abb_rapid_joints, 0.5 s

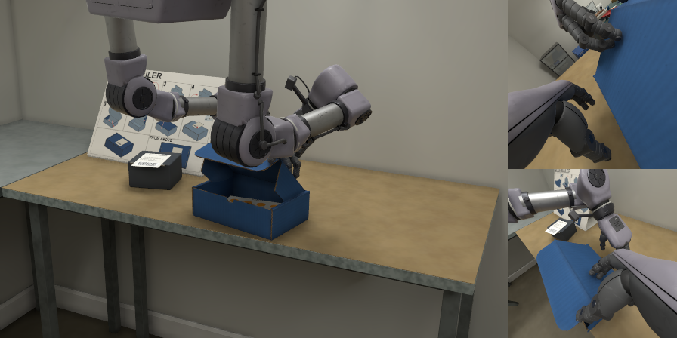R joints -7 -3 104 -147 104 153, 270 -35 976, -62 18 -77, 61 72 -32, 69, tips 15 9 127, 25 91 127, 5 94 125, -11 40 63, -27 38 57. L joints 1 1 82 -142 76 96, 390 73 878, 0 0 -100, -23 97 0, 80, tips 15 1 125, 25 -94 125, 5 -94 125, -11 -40 66, -27 -38 59. Torso joints 627. Base. Camera -715 -1015 1415, 65 69 -32, 73 -69 1
T_ROB_R: MoveAbsJ [-7.0,-3.4,104.3,-147.1,103.7,153.5], vmax, fine, tool0;
T_ROB_R: g_MoveTo 68.7;
T_ROB_R: Set_thumb [15.1,8.8,126.7];
T_ROB_R: Set_index [24.5,91.3,126.9];
T_ROB_R: Set_middle [5.0,93.6,125.3];
T_ROB_R: Set_ring [-11.4,40.1,63.0];
T_ROB_R: Set_little [-27.2,38.0,57.0];
T_ROB_L: MoveAbsJ [0.6,0.8,81.9,-142.1,76.1,96.0], vmax, fine, tool0;
T_ROB_L: g_MoveTo 79.8;
T_ROB_L: Set_thumb [15.3,0.7,124.7];
T_ROB_L: Set_index [24.8,-93.9,125.4];
T_ROB_L: Set_middle [5.0,-94.2,125.5];
T_ROB_L: Set_ring [-11.3,-40.3,65.9];
T_ROB_L: Set_little [-27.1,-38.0,59.3];
Set_torso [627.4];
Set_base [0.0,0.0,0.0];

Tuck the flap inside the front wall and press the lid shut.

T_ROB_R: MoveAbsJ [-16.8,-1.7,110.7,-142.8,87.5,162.7], vmax, fine, tool0;
T_ROB_R: g_MoveTo 56.0;
T_ROB_R: Set_thumb [15.6,13.3,125.0];
T_ROB_R: Set_index [24.2,86.5,125.9];
T_ROB_R: Set_middle [5.0,86.0,125.3];
T_ROB_R: Set_ring [-11.4,41.1,58.1];
T_ROB_R: Set_little [-27.2,39.0,53.2];
T_ROB_L: MoveAbsJ [0.8,0.8,81.7,-142.1,76.4,95.6], vmax, fine, tool0;
T_ROB_L: g_MoveTo 79.4;
T_ROB_L: Set_thumb [15.6,0.4,124.2];
T_ROB_L: Set_index [25.0,-94.4,125.5];
T_ROB_L: Set_middle [5.0,-94.4,125.5];
T_ROB_L: Set_ring [-11.3,-40.2,66.0];
T_ROB_L: Set_little [-27.4,-37.9,59.4];
